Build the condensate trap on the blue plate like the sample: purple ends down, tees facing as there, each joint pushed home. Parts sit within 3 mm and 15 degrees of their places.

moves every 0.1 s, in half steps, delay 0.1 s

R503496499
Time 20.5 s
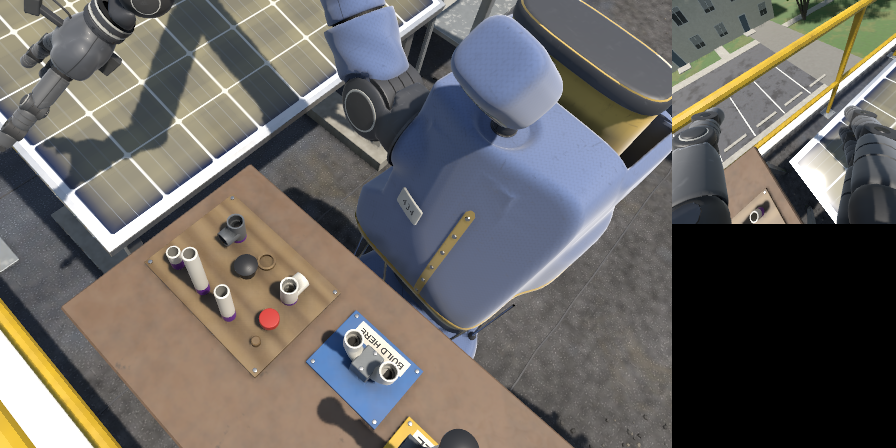C561 R399650382424561478490522597152t500408677i515590678m485590678e483588505

B497501500
R504498500 B490504500
B480508500
B470512500
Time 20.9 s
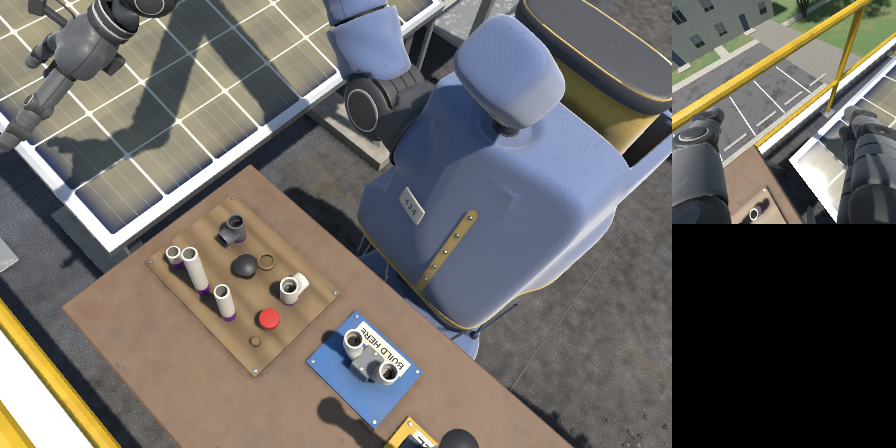C561 R401651383424561478490522597152t500408677i515590678m485590678e485588506

R509492501 B461515500
B454518500
B448521500
B443523500
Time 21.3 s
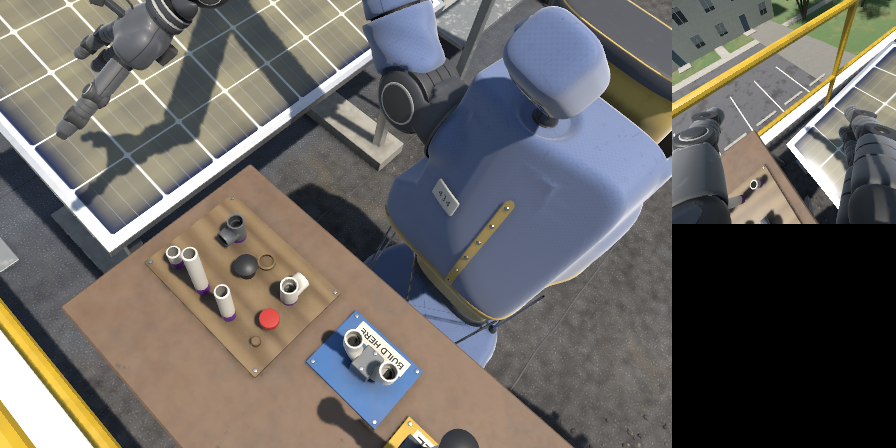C561 R421650389424561478490522597152t500408677i515590678m485590678e502588512

B439524500
B438525500
B439524500
B442523500
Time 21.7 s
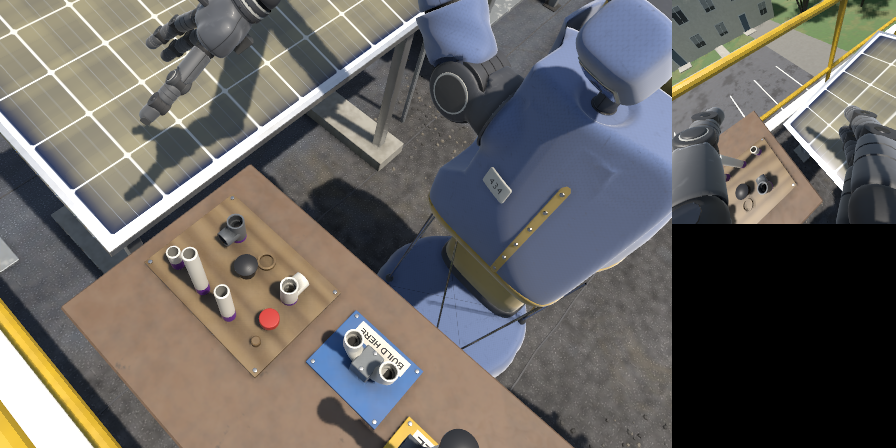C561 R448650397424561478490522597152t500408677i515590678m485590678e529588520

B446522500
B451519499
B458516499
B467513500
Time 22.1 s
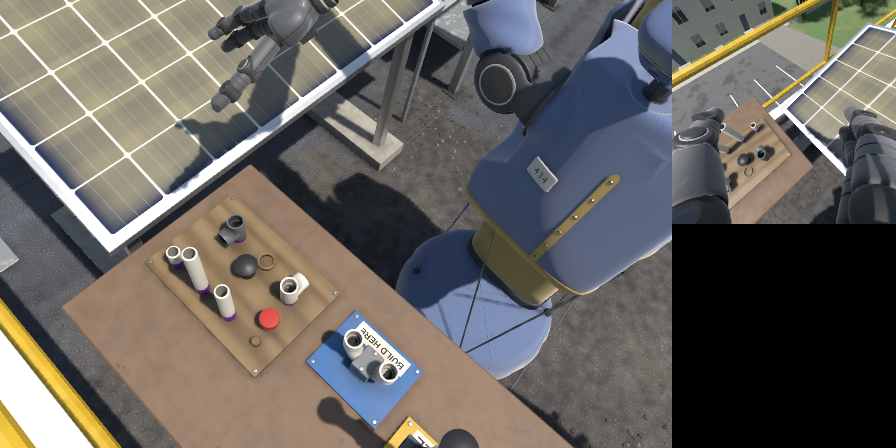C561 R471650405424561479490522597152t500408677i515590678m485590678e553588527

B477510500
B486506500
hold
hold
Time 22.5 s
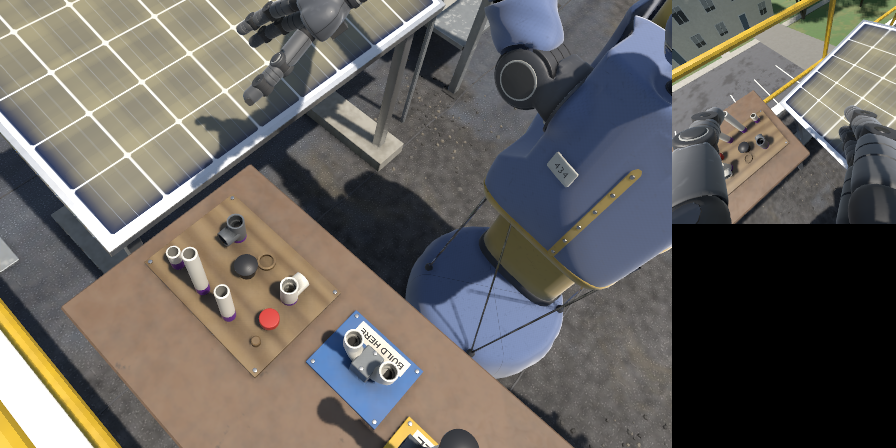C561 R481650408424561478490522597152t500408677i515590678m485590678e564588531

hold
hold
hold
hold
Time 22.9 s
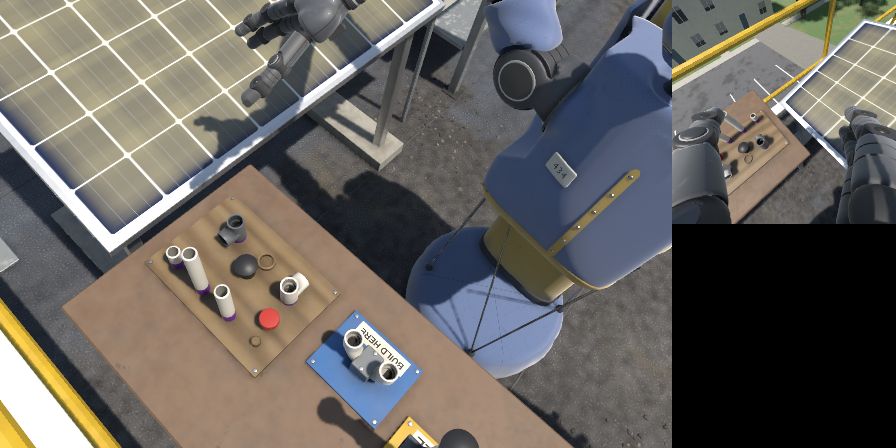C561 R480650407424561479490522597152t500408677i515590678m485590678e564588531

hold
hold
R494510487500498500500t500506500i500494500m500494500
R485524475503494499500t500512500i500488500m500488500
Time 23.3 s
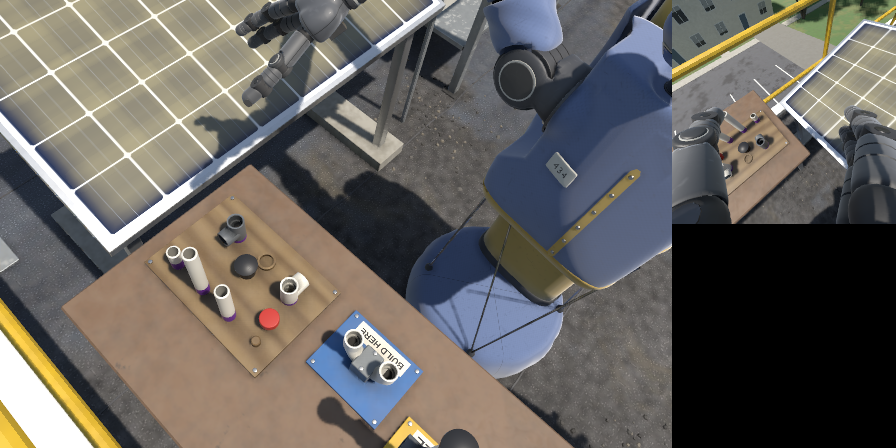C561 R480650407424561478490522597152t500408677i515590678m485590678e564588531

R476536462504490498500i500489500m500489500
R472544458504484498500t500510499i500490499m500490499
R464552451504478498500t500507499i500490499m500490499
R458558445506472497500t500506500i500489500m500489500
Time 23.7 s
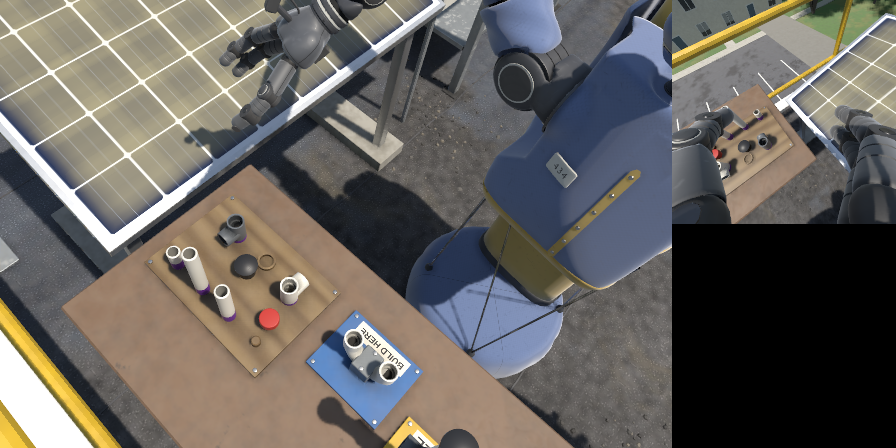C561 R474660399427563473481519596131t500422677i515576678m485576678e556589526

R457562440509468496500t500506500i500488500m500488500
R457562440509466496500t500507500i500487500m500488500
R458560441509464496500t500508500i500488500m500488500
R459558443510464499500t500508500i500488500m500488500
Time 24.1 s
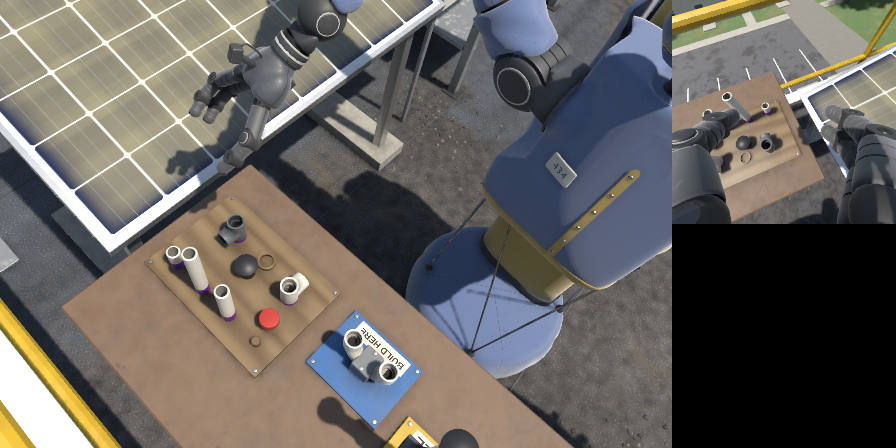C561 R464675385437568463460513591108t500430677i515561678m485561678e543597522

R459558443510464499500t500508500i500488500m500488500e438548482
R457560442510464499500t500509500i500495500m500495500
R456562441509464501500t500509500i500495500m500495500
R457564442509466501500t500510500m500497500
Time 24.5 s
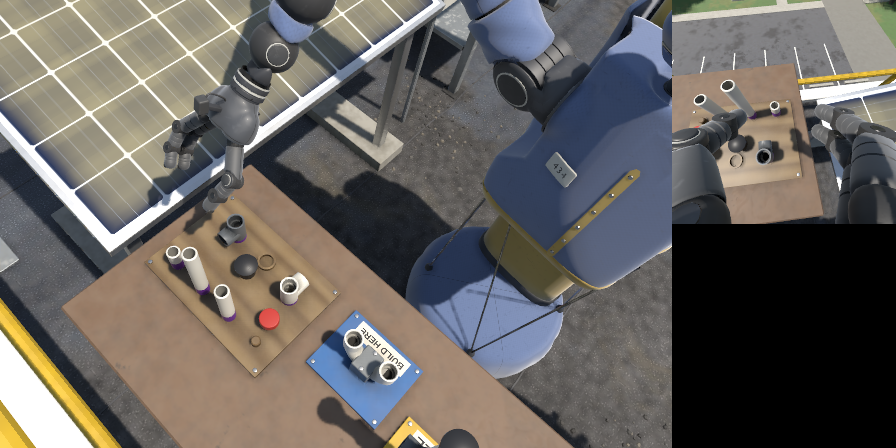C561 R454689372450573454437506578088t500440677i515550678m485550678e530603515

R462562447506470501500t500509500
R467558453506476501500t500507500i500492500m500492500
R475552464503482502500t500502500i500499500m500499500
R483544474503486502500t500508499i500494499m500494499
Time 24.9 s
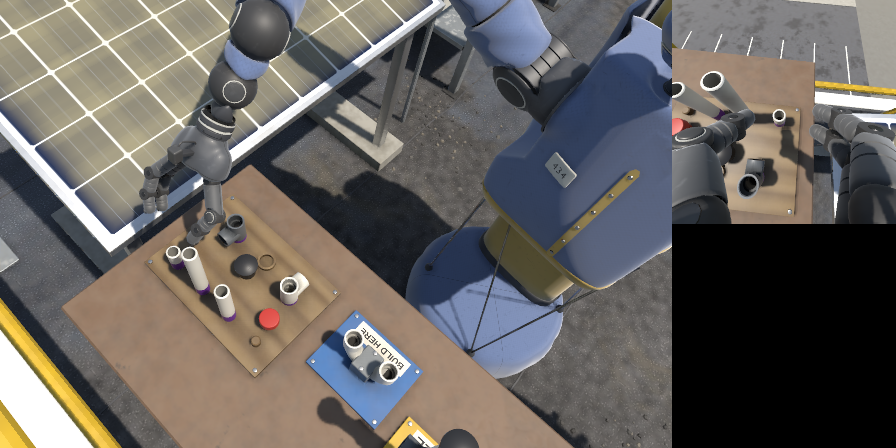C561 R446703361460576449423501563073t500450677i515545678m485545678e521606504

R491534483502490501500t500501500i500503500m500503500
R494522490
R500510496499498502500
hold
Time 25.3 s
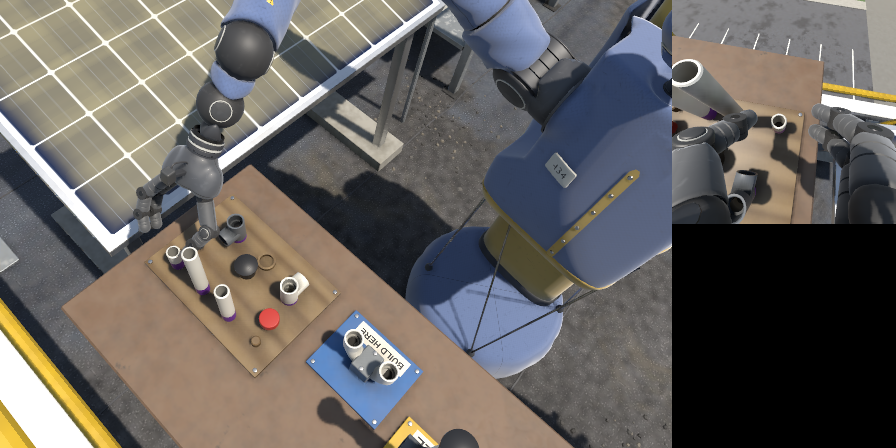C561 R443711358462577448419500559072t500452677i515546678m485546678e516609498

hold
hold
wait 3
R504494500e495510504
Re495510504
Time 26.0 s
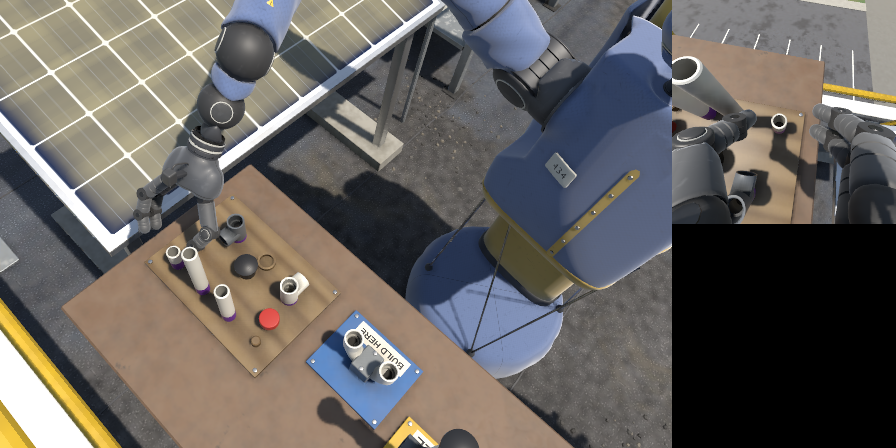C561 R443711358462576448419500559073t500452677i515547678m485547678e516609498

hold
hold
R508504498500494500500t500508500i500492500m500492500
R511512497500488500500t500512500i500488500m500488500
R508524495500488500500t500512500i500488500m500488500
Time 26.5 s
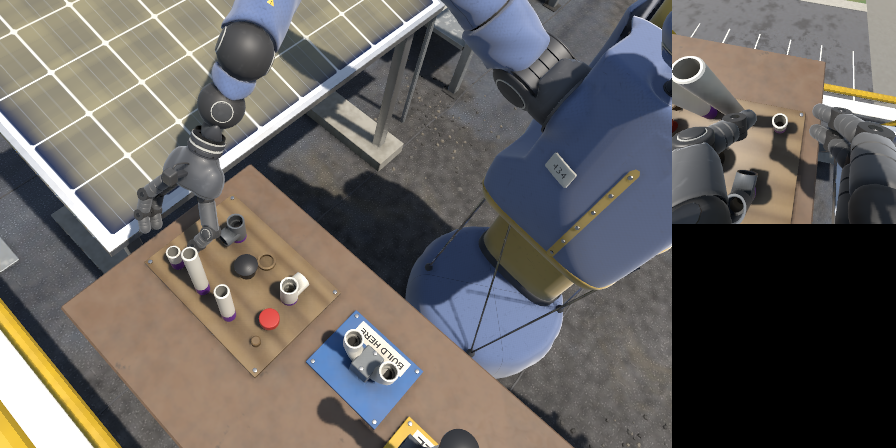C561 R444711358463576447418500557071t500453677i515546678m485546678e516610499

R504532493500490500500t500512500i500488500m500488500
R501534491t500512500i500488500m500488500
R499532490t500512500i500488500m500488500
R500524493t500512500i500488500m500488500
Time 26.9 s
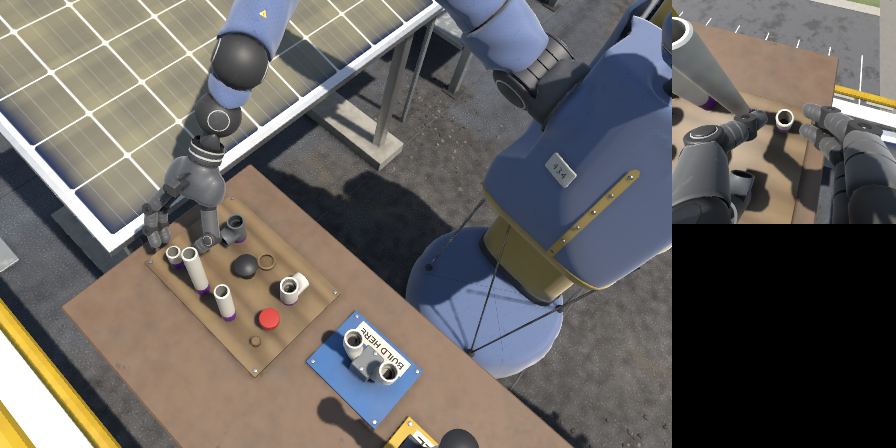C561 R444719356467577445414500551041t500468677i515531678m485531678e513613498

R500516496t500512500i500488500m500488500
R502506497t500504499i500497499m500497499
Rt500514494i500489496m500489496
Rt500526487i500480491m500480491
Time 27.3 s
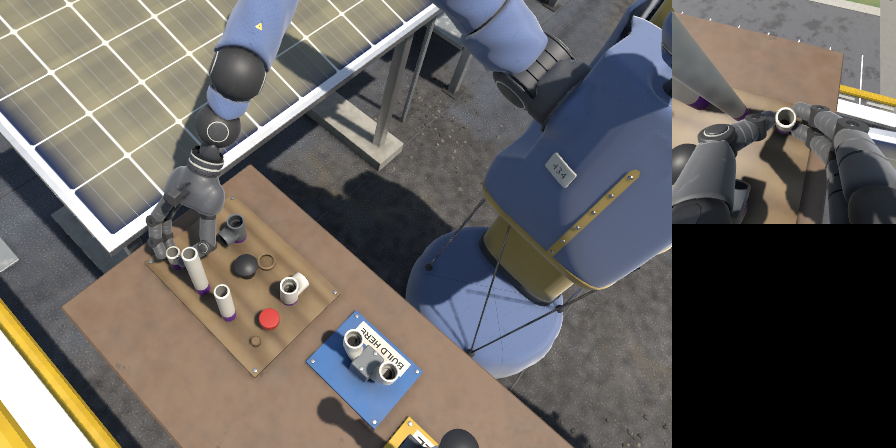C561 R444723355467577445414500551019t500479677i515520679m485521679e512614496

Rt500534482i500474488m500473488
Rm500473488
Ri500474489
Rt500531483m500473488
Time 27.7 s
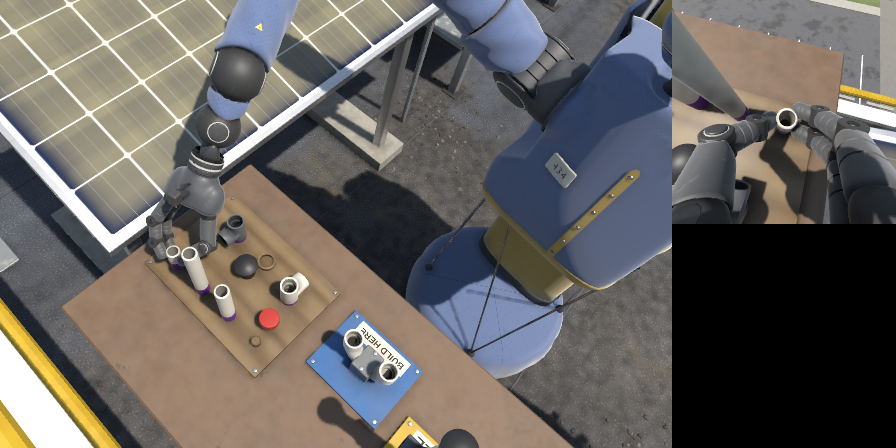C561 R444723355467577445414500551015t500482675i515519677m485520677e511614496

hold
R503494499
R503482499
R503468502e504500509
R508452510e512496519
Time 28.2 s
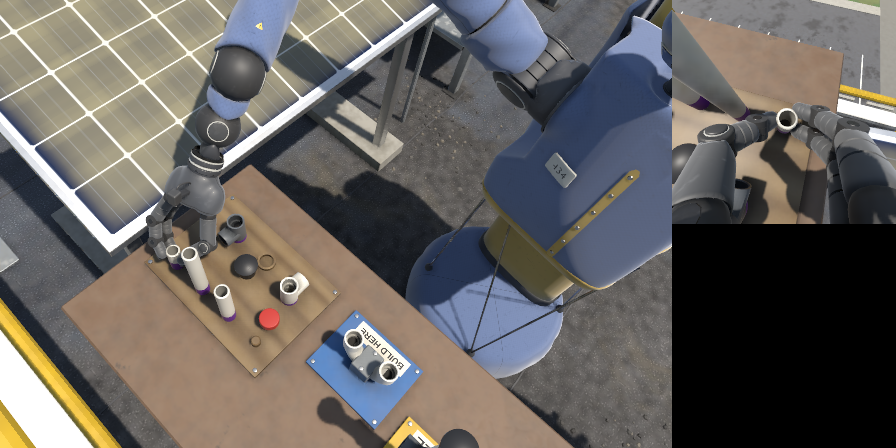C561 R444722355467577445414500551015t500482675i515519677m485520677e512614496

R517444519e520490528
R540444523503500499500e526486531
R563450516e527484530
R582458488504500500500e521472503
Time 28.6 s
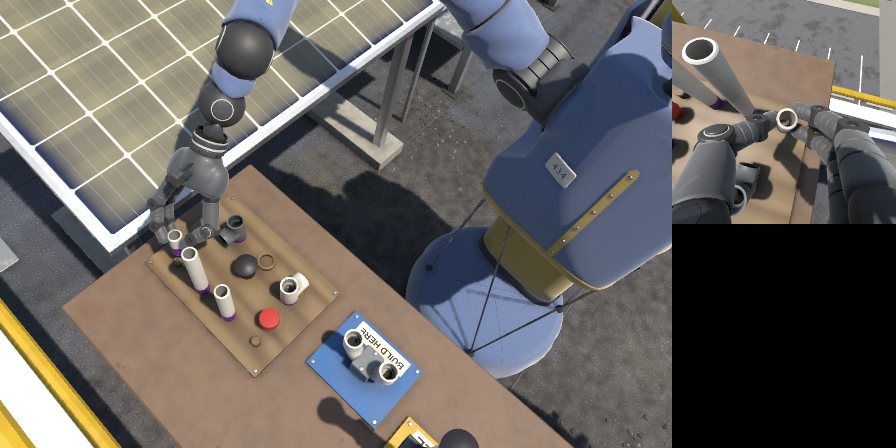C561 R448711359467577445414500551015t500482675i515519677m485520677e517611502

R593468460505500499500
R595474442505500499500
R592476436505500499500
R592476436
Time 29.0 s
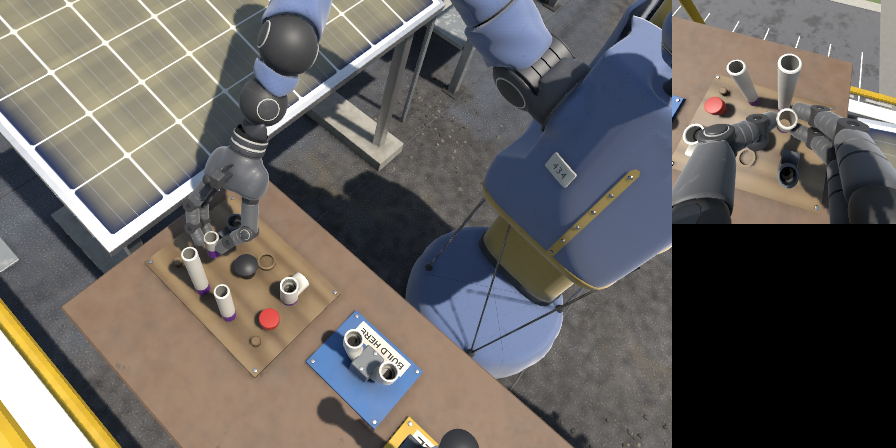C561 R467704352467578447414499551015t500482675i515519677m485520677e521601498

R592478436504500498500e499474443
R590476437504498498500e484494444
R589478436505498499500e473508444
R591476436e468516440
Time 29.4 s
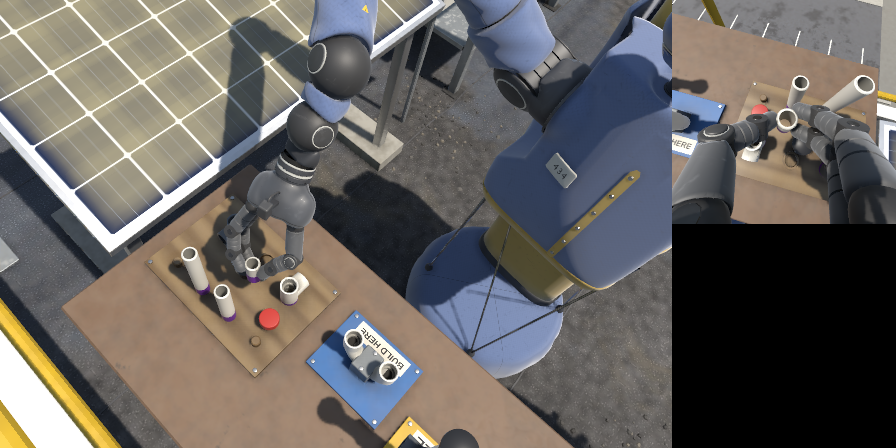C561 R486700338468580450414498552015t500482675i515519677m485520677e523593483

R593478434503500499500e471514432
R590476435503500499500e479504425
R589480436504500498500e480506421
R584484440e476516423
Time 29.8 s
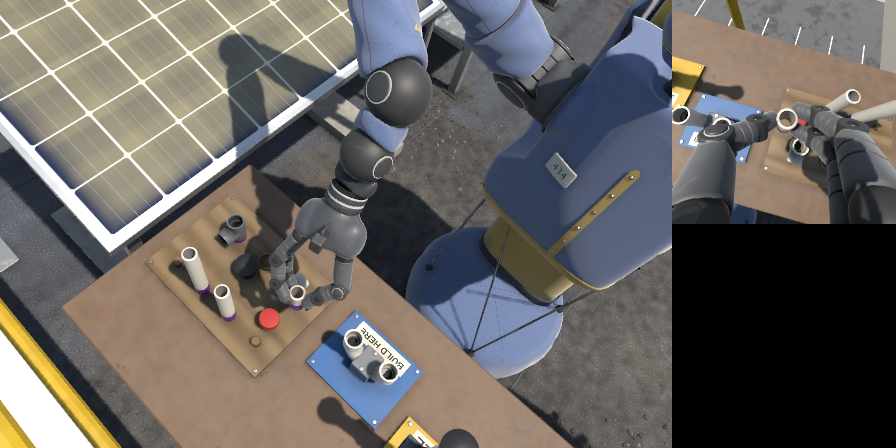C561 R505695324468582452414497552015t500482675i515519677m485520677e518594467

R575490447503498499500e482516429
R563496456e489510436
R551502465e473532444
R532508477500500500500e461550460
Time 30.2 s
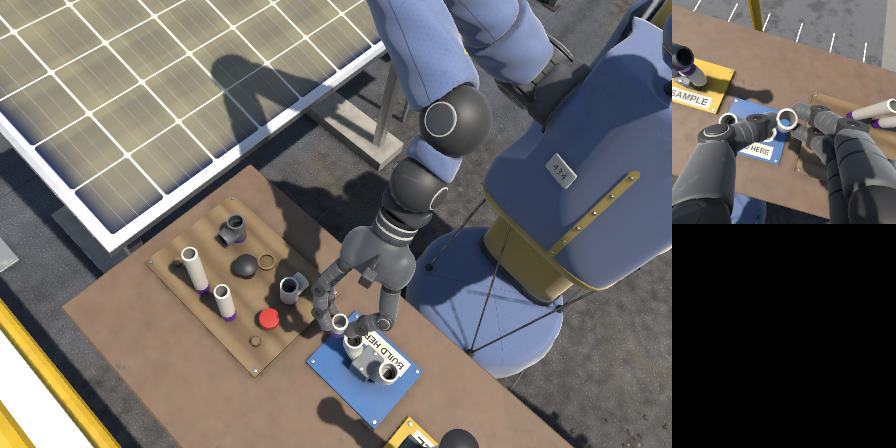C561 R521693312469583454414496551015t500482675i515519677m485520677e515595451

R516516489e466548475
Re480528491
R505500499
R504498500500500500500
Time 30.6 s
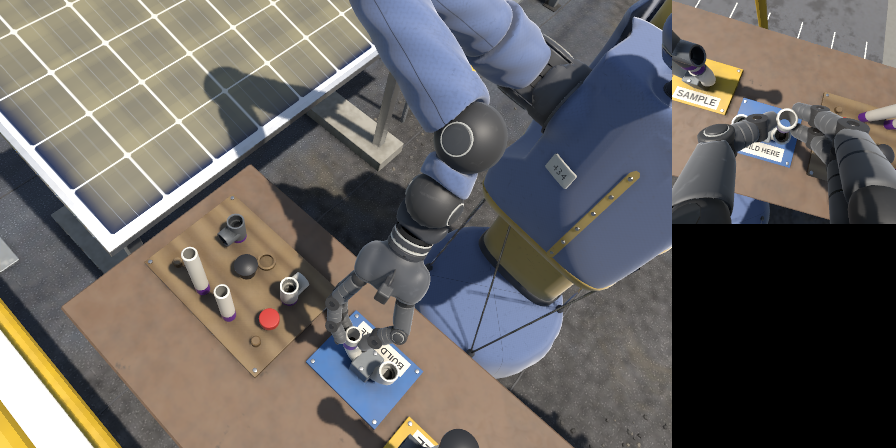C561 R526696309469583454414496551015t500482675i515519677m485520677e509602444

hold
hold
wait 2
R503500499
hold
